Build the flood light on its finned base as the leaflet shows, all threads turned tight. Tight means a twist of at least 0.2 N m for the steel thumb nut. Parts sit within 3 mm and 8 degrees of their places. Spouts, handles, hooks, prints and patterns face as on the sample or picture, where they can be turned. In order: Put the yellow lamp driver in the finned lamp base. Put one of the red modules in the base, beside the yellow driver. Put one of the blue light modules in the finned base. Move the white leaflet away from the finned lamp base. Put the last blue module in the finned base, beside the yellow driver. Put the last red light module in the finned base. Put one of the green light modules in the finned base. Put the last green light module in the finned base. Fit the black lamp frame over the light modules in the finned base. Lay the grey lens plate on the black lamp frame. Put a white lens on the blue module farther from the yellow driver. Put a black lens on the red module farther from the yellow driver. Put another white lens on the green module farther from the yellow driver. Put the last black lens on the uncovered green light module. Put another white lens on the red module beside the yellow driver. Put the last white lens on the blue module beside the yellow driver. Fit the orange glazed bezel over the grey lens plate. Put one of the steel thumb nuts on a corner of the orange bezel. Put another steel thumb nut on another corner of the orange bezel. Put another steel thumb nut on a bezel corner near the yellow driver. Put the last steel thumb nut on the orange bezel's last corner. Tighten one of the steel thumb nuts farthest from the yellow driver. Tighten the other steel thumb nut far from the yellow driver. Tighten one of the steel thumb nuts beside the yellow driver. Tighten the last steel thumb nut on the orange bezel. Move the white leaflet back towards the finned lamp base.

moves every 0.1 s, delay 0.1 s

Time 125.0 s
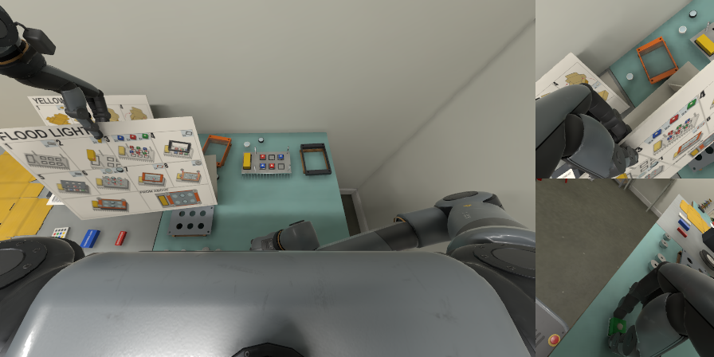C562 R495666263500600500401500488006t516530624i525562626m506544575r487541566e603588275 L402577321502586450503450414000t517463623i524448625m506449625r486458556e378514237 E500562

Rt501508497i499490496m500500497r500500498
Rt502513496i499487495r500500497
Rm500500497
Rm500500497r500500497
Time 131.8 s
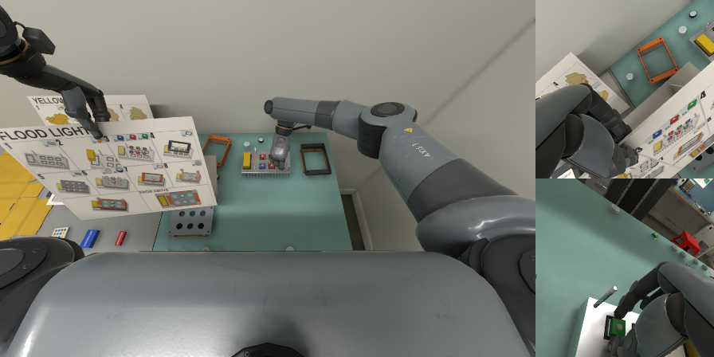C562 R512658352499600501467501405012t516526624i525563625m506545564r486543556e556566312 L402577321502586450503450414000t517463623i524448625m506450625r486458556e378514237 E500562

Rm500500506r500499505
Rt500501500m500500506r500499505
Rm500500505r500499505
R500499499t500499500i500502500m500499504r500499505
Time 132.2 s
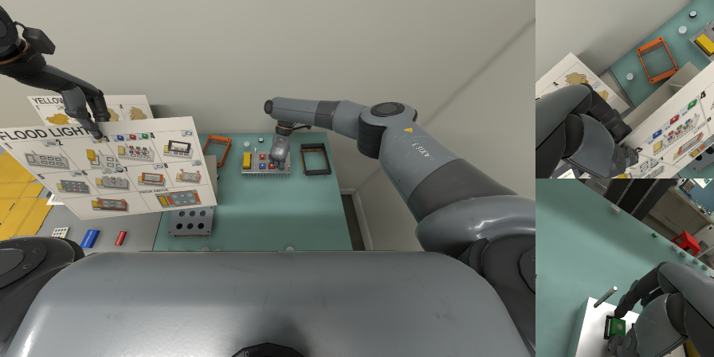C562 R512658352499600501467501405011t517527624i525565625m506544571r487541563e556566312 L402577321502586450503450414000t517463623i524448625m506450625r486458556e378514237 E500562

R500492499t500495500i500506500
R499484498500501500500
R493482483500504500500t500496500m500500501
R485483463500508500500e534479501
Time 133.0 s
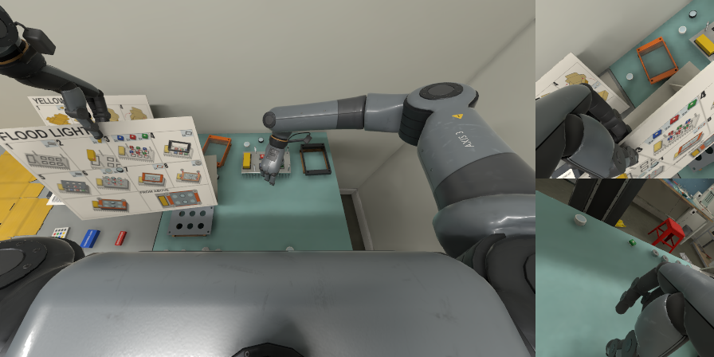C562 R503650329500600501451501413018t517522624i526571625m506544575r487540567e573556312 L402577321502586450503450414000t517463623i524448625m506450625r486458556e378514237 E500562

R477503444500512500500e507492499
R478502444499512500500e501492501
R478502445499512501500e495490503
R478502446500511501500e488489505
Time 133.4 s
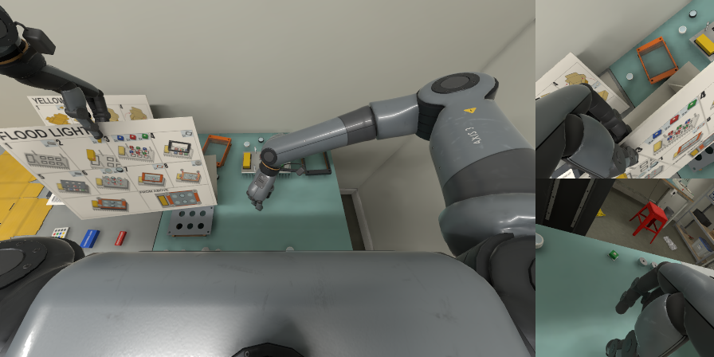C562 R493651304500600500436500423018t517522624i526571625m506544575r487540567e576552311 L402577321502586450503450414000t517463623i524448625m506450625r486458556e378514237 E500562

R481502452500510500500
R483502458500509500500
R484502461500509501500e481497504
R485502460500509501500e502525497
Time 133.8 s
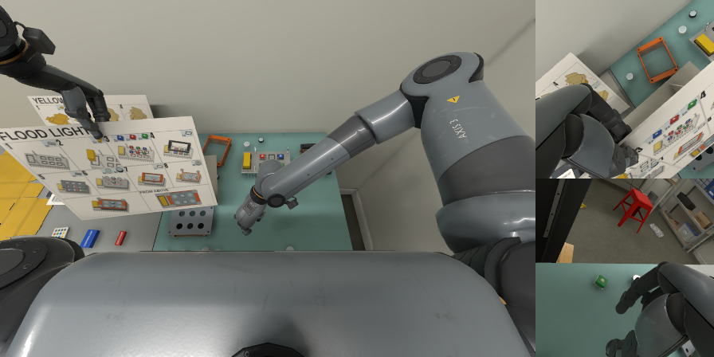C562 R485652284501600500426501433018t517522624i526571625m506544575r487540567e568547314 L402577321502586450503450414000t517463623i524448625m506450625r486458556e378514237 E500562

R485502459500509501500e518550489
R486502464500509501500e519556484
R487501470500508501500
R490501477501506500500
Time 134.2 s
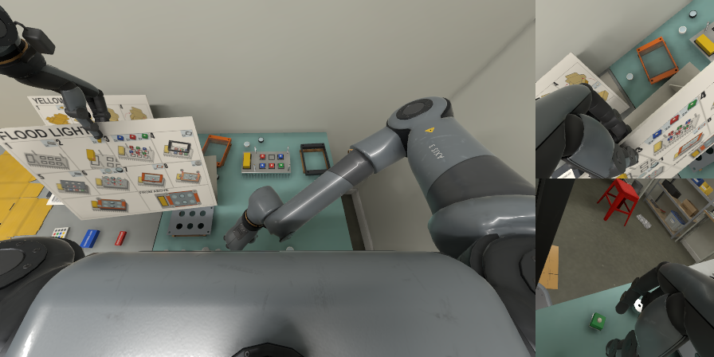C562 R478653267500600499418500443018t517522624i526571625m506544575r487540567e571563311 L402576321502586450503450414000t517463623i524448625m506450625r486458556e378514237 E500562

R494500489
R498500497
hold
hold
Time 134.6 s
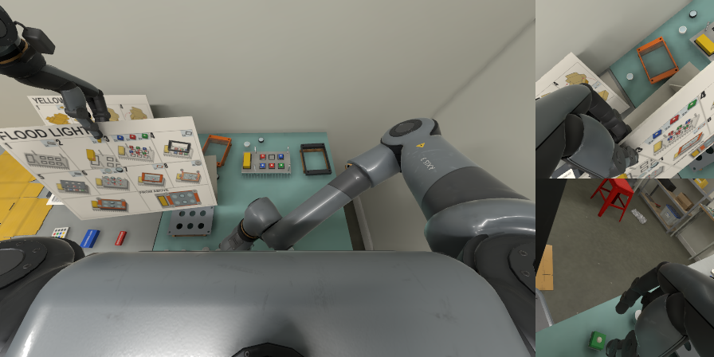C562 R476653263500600500416501446018t517522624i526571625m506544575r487540567e573572307 L403577321502586450503450414000t517463623i524448625m506450625r486458556e378514237 E500562

hold
R501510501500503501500
R502520502500506501500
R503524501499506500500
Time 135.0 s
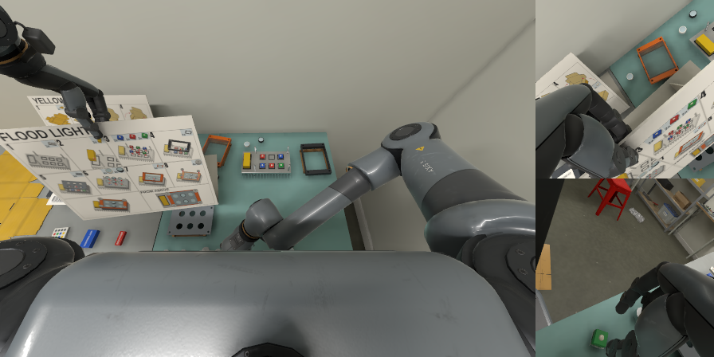C562 R477656263500600500414500448018t517522624i526571625m506544575r487540567e574573306 L402577321502586450503450414000t517463623i524448625m506450625r486458556e378514237 E500562

R503523501500505500500
R502519501
R500514500
hold
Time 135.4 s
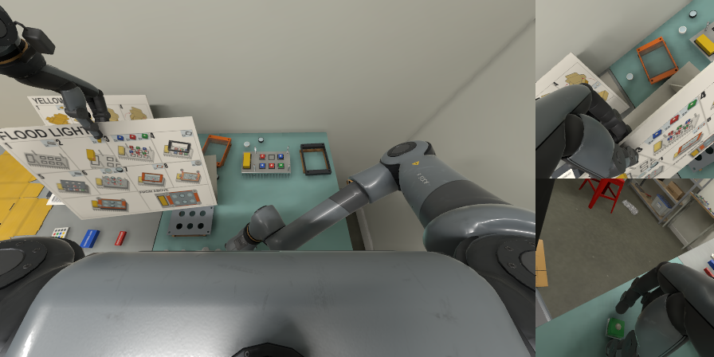C562 R477665264500600500412500453018t517522624i526571625m506544575r487540567e576581301 L402577321502586450503450414000t517463623i524448625m506450625r486458556e378514237 E500562

R500502500
hold
R501501500
Rt500504500i500498500
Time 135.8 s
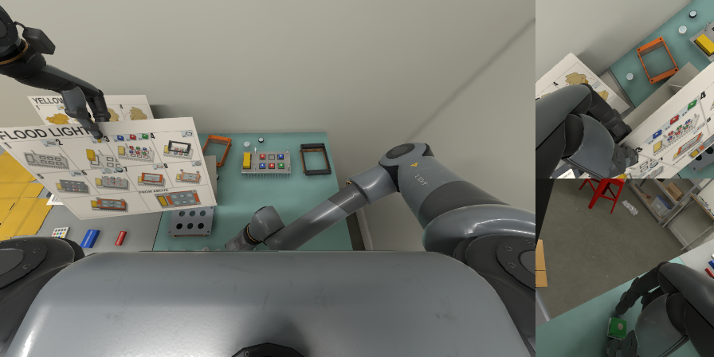C562 R477666263499600500412499453018t517522624i526570625m506544575r487540567e576582301 L402577321502586450503450414000t517463623i524448625m506450625r486458556e378514237 E500562

R501501501500501499500t500506500i499495500
Rt500506500
R501501501t500505500i499494500
R501501501501500499500t500505500i499493500
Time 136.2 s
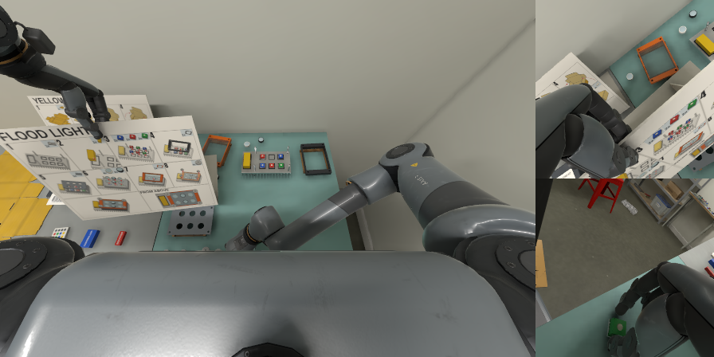C562 R477666263500600499411499454012t517528624i525568625m506544575r487540567e576582301 L402577321502586450503450414000t517463623i524448625m506450625r486458556e378514237 E500562

Ri499493500
Rt500505500i499491499
Rt500505500i499490499
Rt500501500i499493499
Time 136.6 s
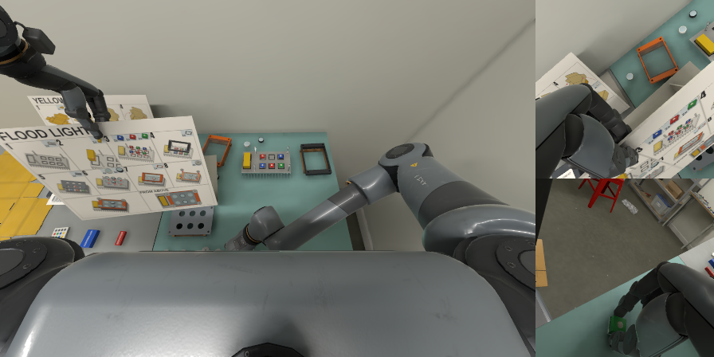C562 R477666263500600500411500454005t517532624i525564626m506544575r487540567e576582301 L402577321502586450503450414000t517463623i524448625m506450625r486458556e378514237 E500562

Rt501504498i499491497m500500499r500500499
Rt501509497i499487495m500500497r500500497
Rt502513496i499485495
Ri499487495m500500497r500500497
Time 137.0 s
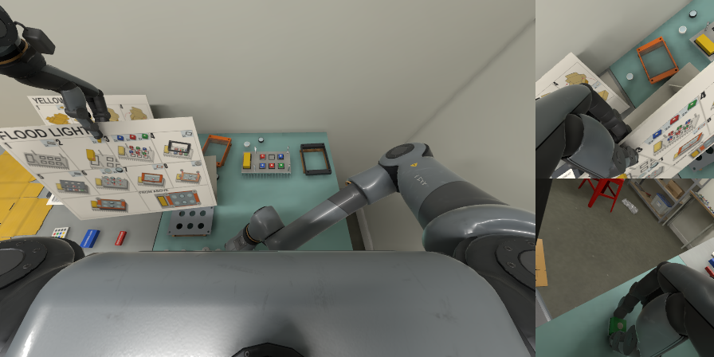C562 R477666263500600500411500454004t516532624i525562625m506544573r487540565e576582300 L402577321502586450503450414000t517463623i524448625m506450625r486458556e378514237 E500562

Rm500500497r500500497
Ri499487495m500500497r500500497
R501500501m500500497r500500497
R501492501
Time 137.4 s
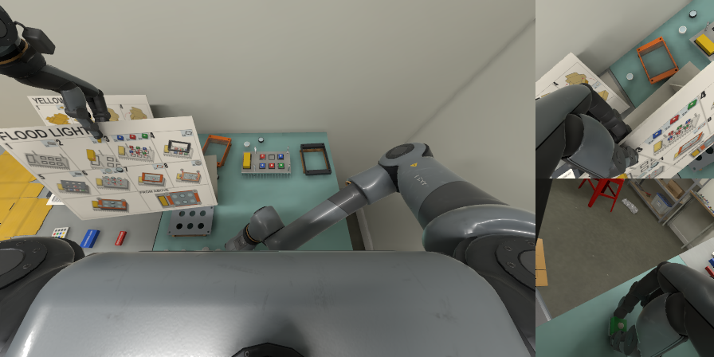C562 R477666264500600500411500454004t515533623i525562625m506544570r487540561e576582300 L402577321502586450503450414000t517463623i524448625m506450625r486458556e378514237 E500562

R502484503500503500500i499487496m500500497r500500497
R505478519500515500500
R510477537500529500500
R515482548501536500500m500500497r500501498
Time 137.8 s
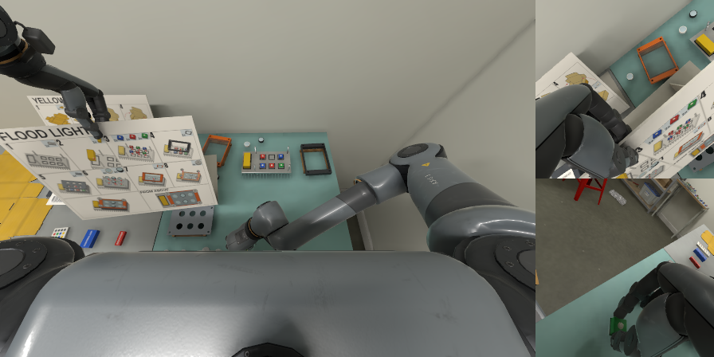C562 R479658269501600500405500468004t515533623i525561625m506544566r487540558e581581299 L403577321502586450503450414000t517463623i524448625m506450625r486458556e378514237 E500562

R516488553501537501500
R515491555501538501500
R515492555500538500500t504512496m500501499r500502499
R515492555500538500500
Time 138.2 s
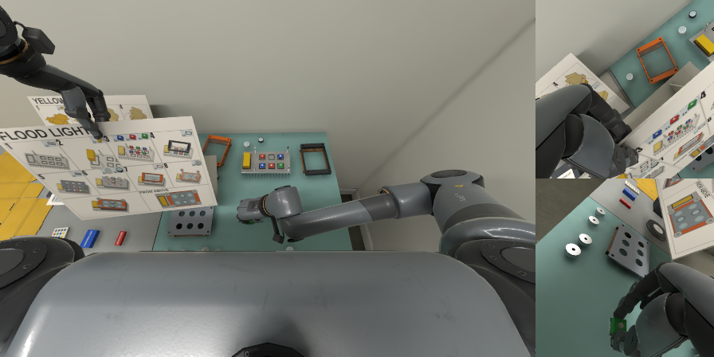C562 R485653292500600499403500524004t515533623i525561625m506544564r487541557e595585286 L402576321502586450503450414000t517463623i524448625m506450625r486458556e378514237 E500562

R515492555501538500500e502513485
R515493555501538500500e495513490
R515492555501538501500e490514494
R514492555501538501500e485514499
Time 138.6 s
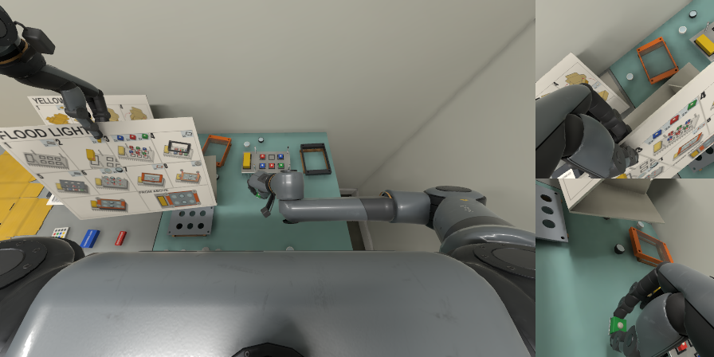C562 R491650316500600499431501572004t516533623i525561625m506545563r486543556e596591279 L402577321502586450503450414000t517463623i524448625m506450625r486458556e378514237 E500562

R514492555501538500500e479514504
R514492555501538500500e474513508
R514492554501538500500e470511512
R514492554501538500500e466507516
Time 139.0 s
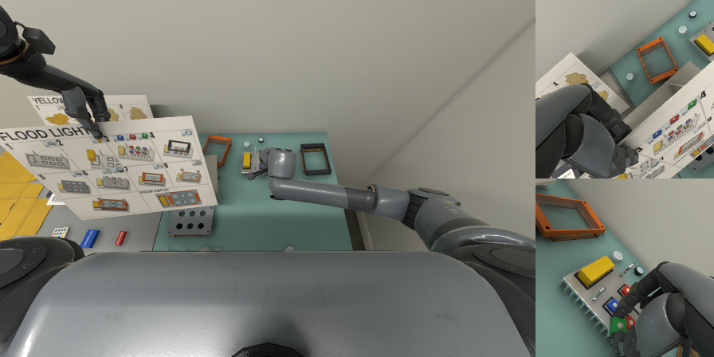C562 R498647341499600499481500598004t516533623i525561625m506545563r486543556e589596281 L402577321502586450503450414000t517463623i524448625m506450625r486458556e378513237 E500562

R513492553500537500500
R510493541500529500500
R506495528501520500500
R503497514501510500500
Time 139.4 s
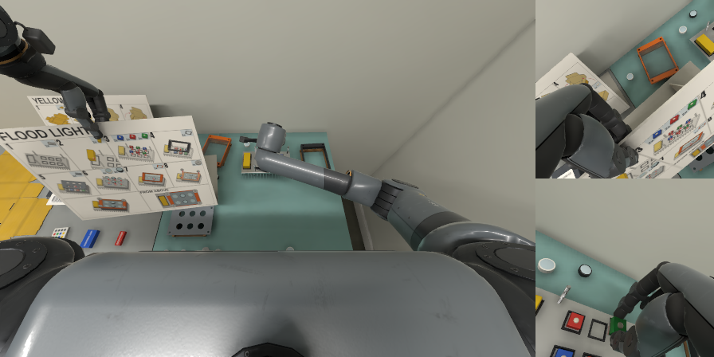C562 R503644361498600499528501596004t516533623i525561625m506545563r486543556e575598287 L402577321502586450503450414000t517463623i524448625m506450625r486458556e378513237 E500562

R501498504
hold
hold
R498511499500500499500
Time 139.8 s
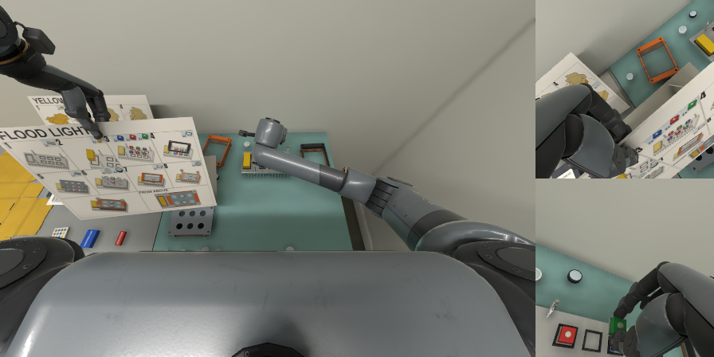C562 R504643363498600500534500594004t516533623i525561625m506545563r486543556e571598289 L402577321502586450503450414000t517463623i524448625m506450625r486458556e378514237 E500562

R497521499500499499500
R497525499500498499500
R498524499
R499519499
